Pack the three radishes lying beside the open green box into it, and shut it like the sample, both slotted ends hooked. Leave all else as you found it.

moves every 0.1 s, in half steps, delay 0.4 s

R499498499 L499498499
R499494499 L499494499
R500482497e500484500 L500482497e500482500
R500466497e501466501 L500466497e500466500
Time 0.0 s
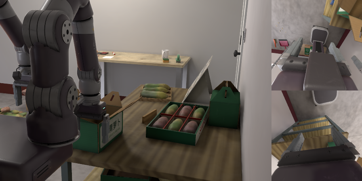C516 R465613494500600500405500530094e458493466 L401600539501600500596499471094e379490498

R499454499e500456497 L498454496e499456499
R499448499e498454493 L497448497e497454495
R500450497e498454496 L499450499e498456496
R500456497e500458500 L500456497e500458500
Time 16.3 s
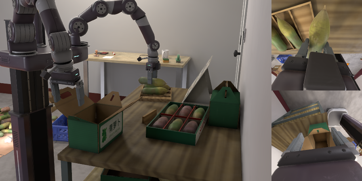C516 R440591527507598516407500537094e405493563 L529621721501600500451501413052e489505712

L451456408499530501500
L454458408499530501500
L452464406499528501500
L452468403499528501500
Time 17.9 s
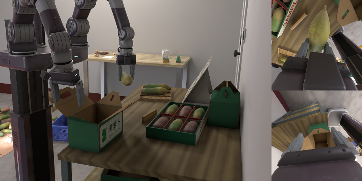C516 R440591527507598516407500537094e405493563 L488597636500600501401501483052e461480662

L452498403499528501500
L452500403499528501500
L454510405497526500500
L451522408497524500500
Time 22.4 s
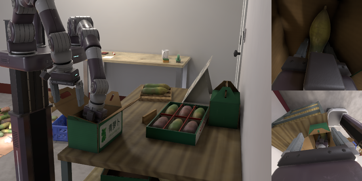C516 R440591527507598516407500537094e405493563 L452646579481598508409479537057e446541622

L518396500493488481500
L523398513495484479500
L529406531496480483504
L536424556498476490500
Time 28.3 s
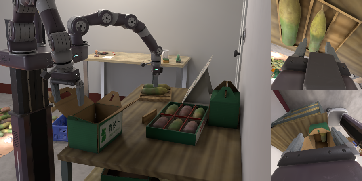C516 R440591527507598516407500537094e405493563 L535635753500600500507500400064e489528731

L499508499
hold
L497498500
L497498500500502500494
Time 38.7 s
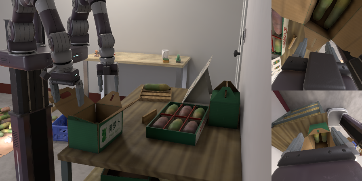C516 R440591527507598516407500537094e405493563 L472601606505600503400505504064e449487641

L540510603504474496500
L540510603504474496500
L540510603504474496500
L542510603504472496500
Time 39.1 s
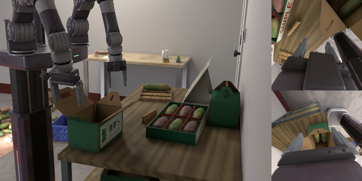C516 R440591527507598516407500537094e405493563 L480602628507600506401507485064e456483651

L540510603504472496500
L541510601505474494500
L540510603505474494500
L540510603504472496500
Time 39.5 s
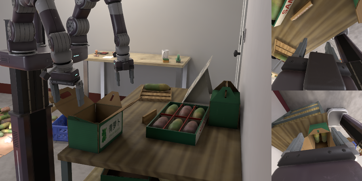C516 R440591527507598516407500537094e405493563 L489605649508599509407510466064e463483662

L540510603504472496500
L540510603505472494500
L540510603505472494500
L541510601505472494500
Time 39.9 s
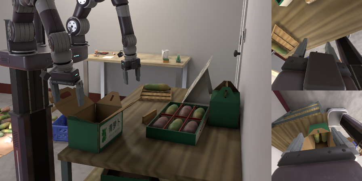C516 R440591527507598516407500537094e405493563 L499607671508599513416514448064e470485674

L541510601504472496500
L538508601504472496500
L538510601505472494500
L538510601505474494500
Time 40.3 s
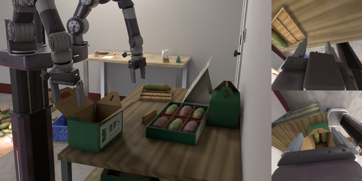C516 R440591527507598516407500537094e405493563 L506610690508598516427517434064e476489688

L540508603503474494500
L540508603503472494500
L538510601504472496500
L539510600504474496500
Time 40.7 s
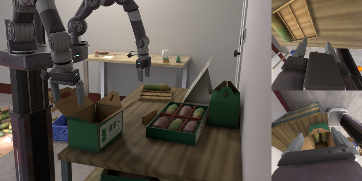C516 R440591527507598516407500537094e405493563 L515612712507598520443520420064e481494701

L539510600504476496500
L537510600504476496500
L535514599504476496500
L535524596504480496500
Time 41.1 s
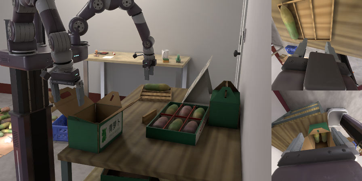C516 R440591527507598516407500537094e405493563 L525615736506597523463523410064e485501714

L530532589504488496500
L522532568503494497500
L512526546
L504514522
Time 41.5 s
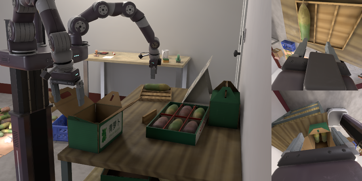C516 R440591527507598516407500537094e405493563 L534618758503597525481526405064e488512725

hold
hold
hold
hold
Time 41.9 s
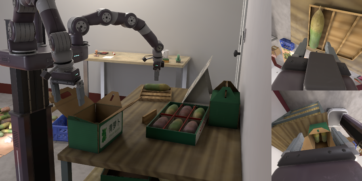C516 R440591528507598516407500537094e405493563 L540625773503596527487527405064e489527732

hold
hold
hold
L496496499
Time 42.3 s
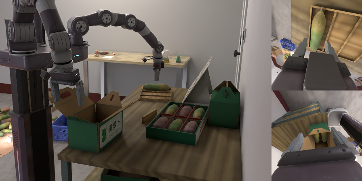C516 R440591527507598516407500537094e405493563 L540626774503596527487527405064e489528733

hold
hold
hold
L497508503
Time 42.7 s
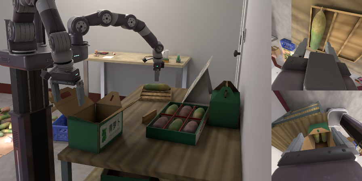C516 R440591527507598516407500537094e405493563 L540626774504596527487527405064e489528733

L497522506500500500503
L499536510
L501548514
L501552514
L501550514
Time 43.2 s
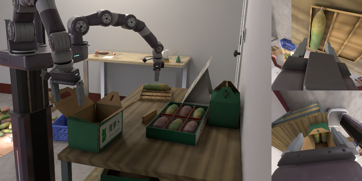C516 R440591527507598516407500537094e405493563 L540627774504596527487527405064e489529733

L498540511
L498530509
L499516504
L499508501
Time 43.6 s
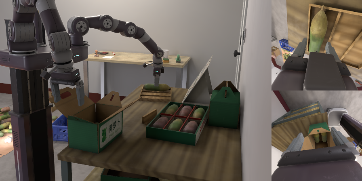C516 R440591527507598516407500537094e405493563 L540637777503596527487527405067e488541734

L499502501
Le501498501
hold
L497496500500500500494
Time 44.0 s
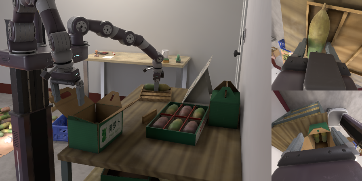C516 R440591527507598516407500537094e405493563 L540644779503596527487527405067e487553734

L496498499
L496500499500500500494
hold
L499496499501500499494
